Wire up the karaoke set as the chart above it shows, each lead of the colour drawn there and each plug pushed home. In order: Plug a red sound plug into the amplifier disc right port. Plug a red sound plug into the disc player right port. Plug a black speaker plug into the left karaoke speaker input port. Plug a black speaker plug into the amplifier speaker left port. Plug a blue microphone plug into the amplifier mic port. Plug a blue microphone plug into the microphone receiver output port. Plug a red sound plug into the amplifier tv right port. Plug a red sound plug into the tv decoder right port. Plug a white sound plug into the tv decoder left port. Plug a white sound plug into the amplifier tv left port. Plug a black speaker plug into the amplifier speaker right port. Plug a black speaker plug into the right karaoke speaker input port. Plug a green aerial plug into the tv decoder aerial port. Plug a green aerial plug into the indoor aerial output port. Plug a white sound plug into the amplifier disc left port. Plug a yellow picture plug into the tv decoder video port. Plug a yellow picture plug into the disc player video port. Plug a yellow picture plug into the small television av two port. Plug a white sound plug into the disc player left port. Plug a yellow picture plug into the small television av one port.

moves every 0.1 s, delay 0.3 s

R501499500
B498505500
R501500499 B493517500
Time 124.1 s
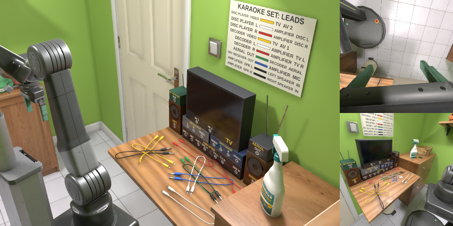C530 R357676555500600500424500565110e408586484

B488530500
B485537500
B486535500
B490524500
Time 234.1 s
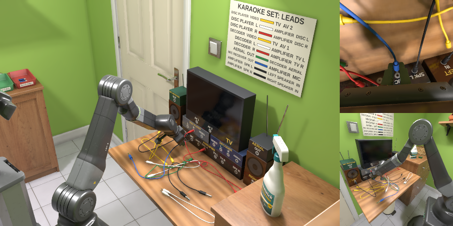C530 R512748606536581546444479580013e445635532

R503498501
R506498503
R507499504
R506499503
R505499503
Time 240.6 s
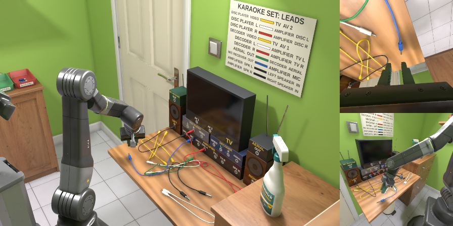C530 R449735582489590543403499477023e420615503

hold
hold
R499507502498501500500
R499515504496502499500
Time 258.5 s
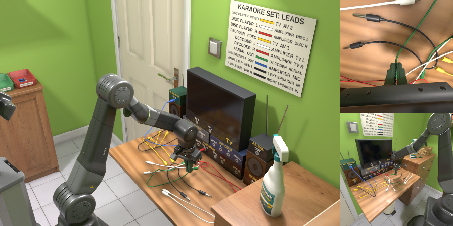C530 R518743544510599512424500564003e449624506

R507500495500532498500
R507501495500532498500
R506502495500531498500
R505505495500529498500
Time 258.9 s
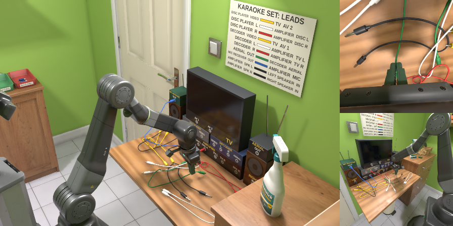C530 R522744541517598506469500595003e450625508

R505509496500527497500
R504513496500523497500
R503516497500519498500
R503515498500516498500
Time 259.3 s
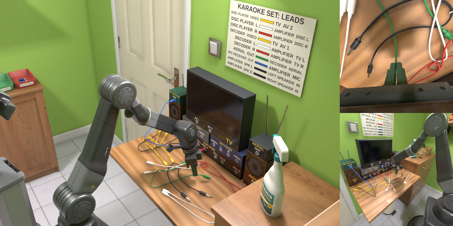C530 R524745540520598498510500600003e452626510

R502512498499513499518
R500506498499507499500
hold
hold
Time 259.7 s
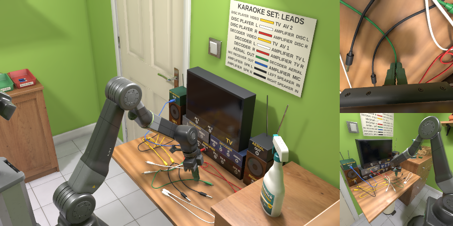C530 R526752539522597491540500592003e456630514

hold
hold
hold
R500493500
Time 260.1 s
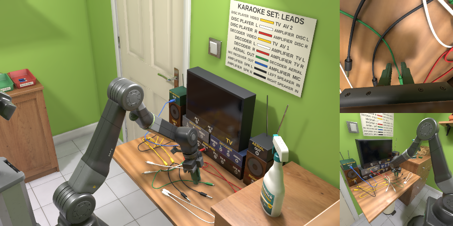C530 R527754538522597489545500589021e457631515

R501485499500501500500
R510479495500504499500
R521477490499509497500
R535483485497514496500
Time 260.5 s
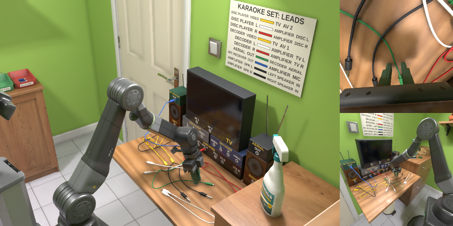C530 R527752538522597489545500589021e455630514

R545490481496517495500
R549494478495519494500
R548494478494520494500
R543494480494518494500
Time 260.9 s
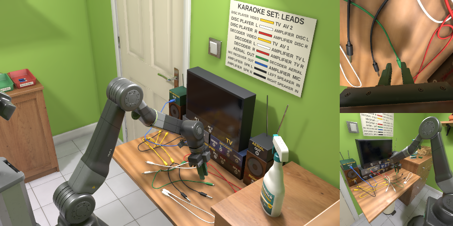C530 R536744535523596484557500582021e458630512

R537495482495515495500
R527496487497511497500
R517497492498507498500
R507497496
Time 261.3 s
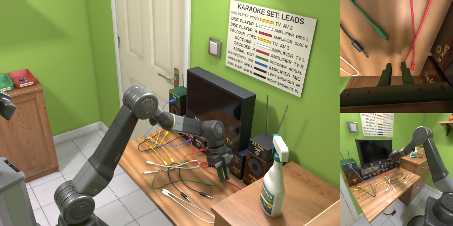C530 R557742525524592469578501563021e471640514

hold
hold
hold
hold
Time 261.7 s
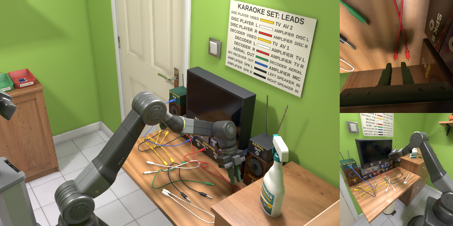C530 R566741521522590463585500553021e477645514

hold
R501507497
R502516495
R503522493
R503524493
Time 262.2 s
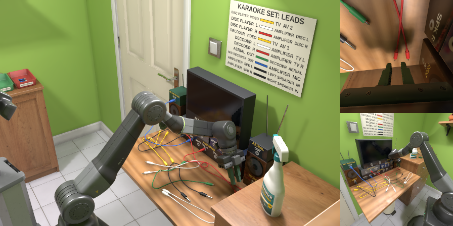C530 R567742521523590463585500553021e477645514

R502520495
R500514498
hold
R498501500
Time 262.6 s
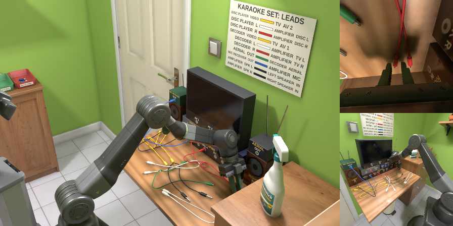C530 R568751518523590463585500553021e481649514

hold
R499499500500500500479
hold
hold
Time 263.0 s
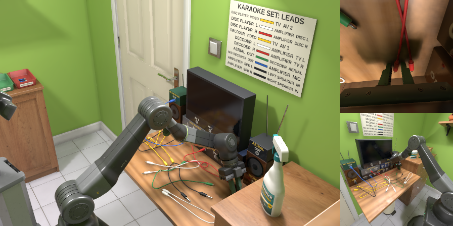C530 R568754518523590463585500553021e482650515

hold
R499499500
hold
hold
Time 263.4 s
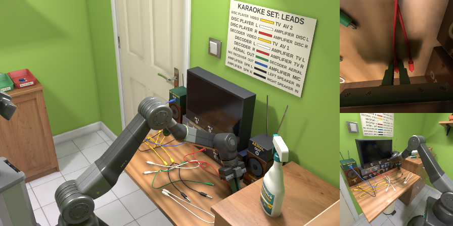C530 R568754518523590463585500553011e482651515

hold
R499490500
R497481500500498499500
R487473499500489499500
R474470499500477500500
R462474499500466501500
R455483501500459501500
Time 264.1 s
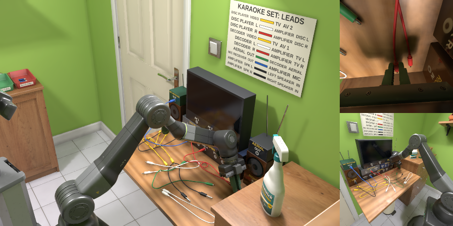C530 R567749518525590464583500556011e480648514

R457488510500455500500
R465492522500455501500
R479499540500457501500
R492505555501459501500
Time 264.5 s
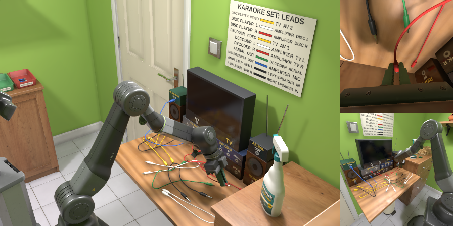C530 R551739519540590482541500591011e463631506

R497512561500460501500
R500517560500463501500
R507518549501473500500
R513517536501483500500
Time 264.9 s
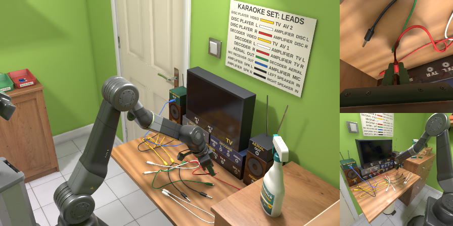C530 R543739538542590510476500597011e454625505

R515511523
R513504513500498500500
R507500506
hold
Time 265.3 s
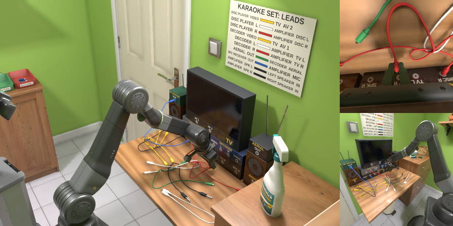C530 R547748559535591524443500582011e463634515

hold
hold
R503499501500500501500
R506498503
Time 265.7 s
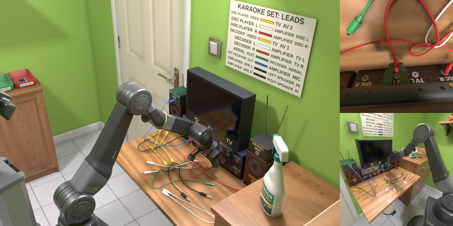C530 R549748560535591524443500582011e464636516

R507499503
R505499503
R504499503
R503499503
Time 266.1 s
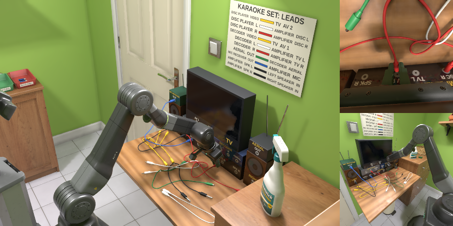C530 R552748561534591524443500582011e465637517

hold
hold
R503499502
R506499504
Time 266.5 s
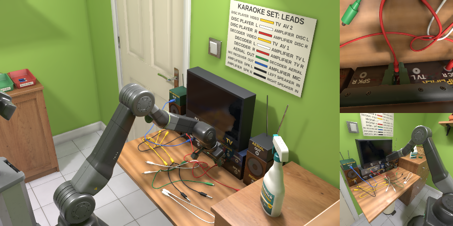C530 R553748562534591524443500582011e466638517

R507499505
R507499504
R509499506
R510499507
hold
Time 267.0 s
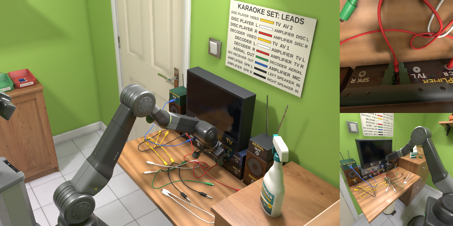C530 R554748563533591523443500582011e467639518

hold
R504499502
R502499501
R501499500
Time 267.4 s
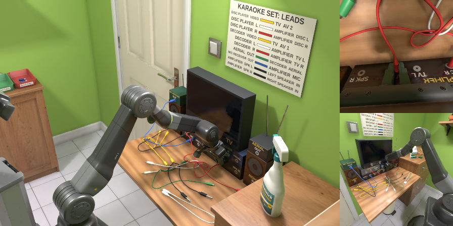C530 R555748564532592523443500582011e468640519

hold
hold
R499499500500500500500
hold
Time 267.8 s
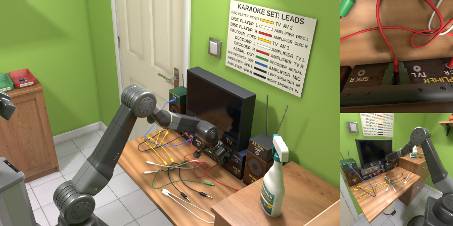C530 R555748564533591524443500582011e468640518

hold
hold
R499499499500500500510
hold
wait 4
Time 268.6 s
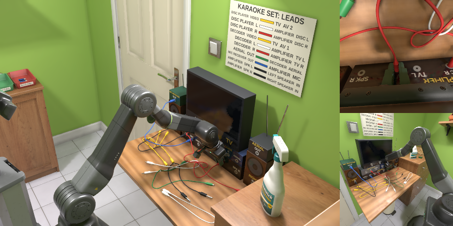C530 R555748564533591524443500582021e468640518

R496492498500500499500
R494484493500502499500
R496479480501510499500
R501480466501520500500
R512489454500532500500
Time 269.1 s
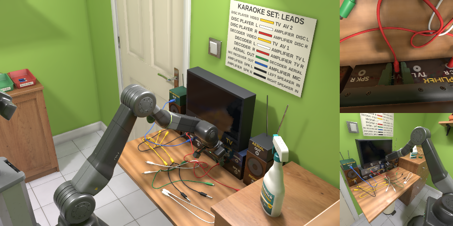C530 R555747563534591523443500582021e467639518

R522498447499542499500
R525502446499544499500
R523502450500541498500
R517501462500531498500
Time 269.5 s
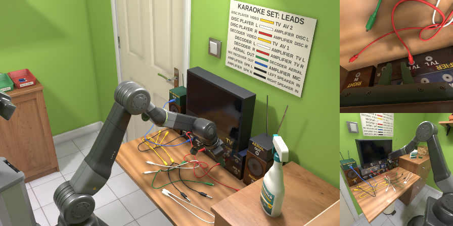C530 R556739549540591513470499595021e463633512

R510500476499519499500
R504500489499509499500
hold
R499499499
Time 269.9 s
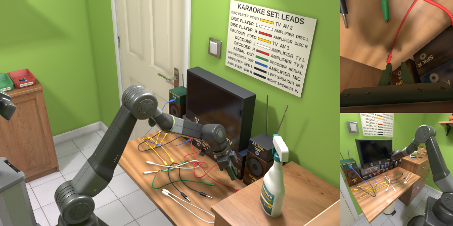C530 R566740529542590488528500596021e470637509

R499499500500500500500
R500500499
R502507497500501500500
R506514494500502500500
R508520493500502500500
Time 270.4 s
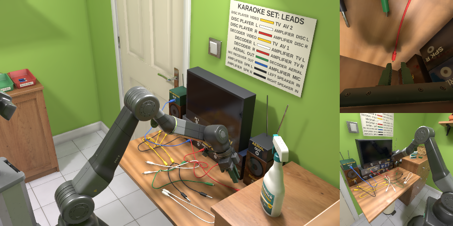C530 R568741526541590484536500593021e471638509

R508523493500502500500
R505520495
R501514498
R498507500
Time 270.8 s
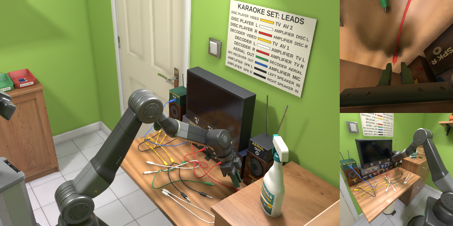C530 R570747524540590483538500592021e475641510

hold
hold
R499498500500500500479
hold
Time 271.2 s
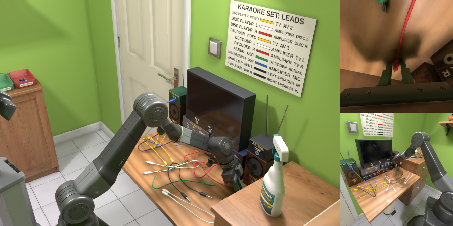C530 R572754523540590483539500592021e479645511

hold
hold
hold
hold
hold
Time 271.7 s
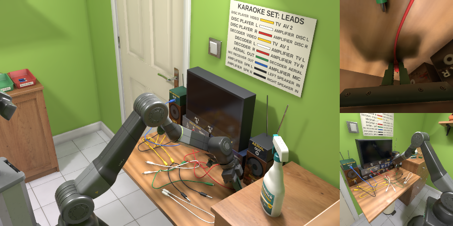C530 R572754523540590483539500592010e479645511

hold
R499490499
R498480500
R489470505500496500500
R478464512500491500500
R465463519500485500500
R456468525500480500500
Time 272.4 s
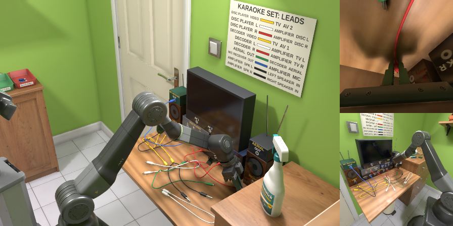C530 R571750523540590483539500592010e477643510

R453473530500477500500
R453475534500474501500
R458474536500469501500
R468475534500465501500
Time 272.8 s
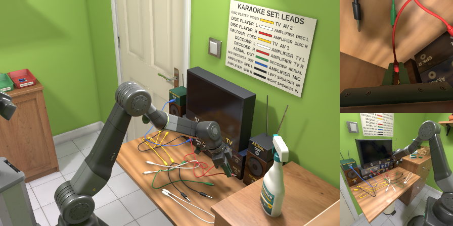C530 R558734530543590492518500598010e461630507

R493490521500466501500
R518507509501471501500
R529520508501480501500
R527523511500490500500
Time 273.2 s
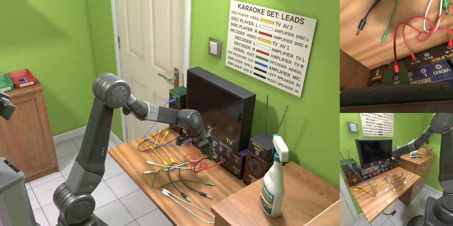C530 R539723547541590514466501594010e447622503

R520516512500496500500
R514505510
R507500505
R502499501
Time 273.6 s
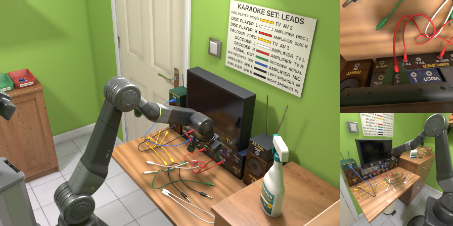C530 R551731551535591524443500582010e459629507

hold
hold
R502499502
R505499504499500500500
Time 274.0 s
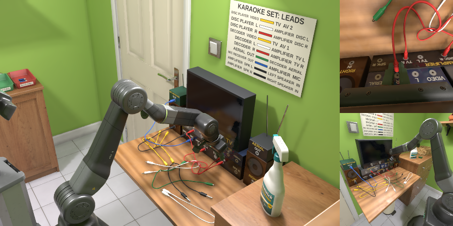C530 R554732553535590525443499582010e460630508

R505499504
R504499503
R504499503
R503499503
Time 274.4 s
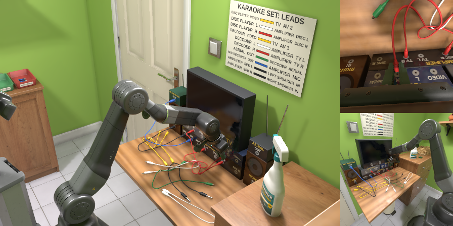C530 R556732554535591524443500582010e461631509

R501499501
R500498501
hold
hold
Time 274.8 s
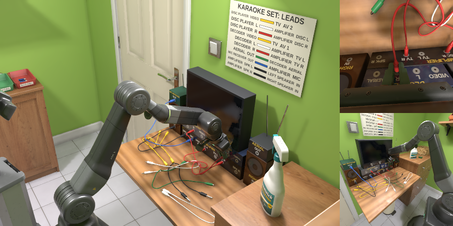C530 R557732556534591524443500582010e463632510

R502498502
R505498504
R506498505
R507498505
R508498506501500499500
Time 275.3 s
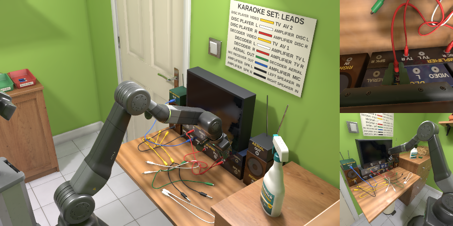C530 R558732556534591524443500582010e463633510

R509499507
hold
hold
R503499503
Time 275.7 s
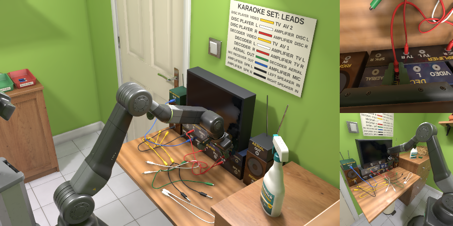C530 R560732557533591523443500582010e465635512

R501499501
R500498500
hold
R500498501
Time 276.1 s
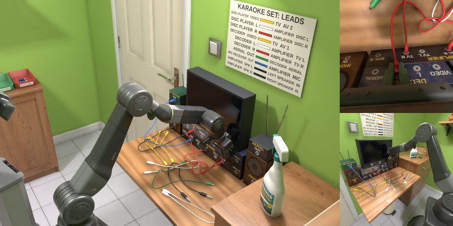C530 R560732557533592523443500582010e465635512

hold
R499499500500500500500
hold
hold
hold
R499499499500500500511
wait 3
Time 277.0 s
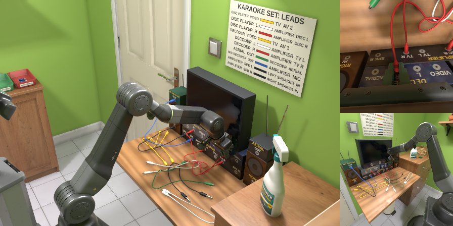C530 R560732557534591523443500582010e465634511

hold
R499499500
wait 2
R496493498501500499500
R491486496501499499500
R481480495500494500500
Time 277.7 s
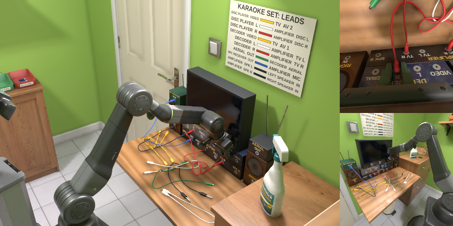C530 R560732557534591523443500582021e465634511

R469482497500486500500
R457493504500474500500
R448505512500463500500
R444511516500458500500
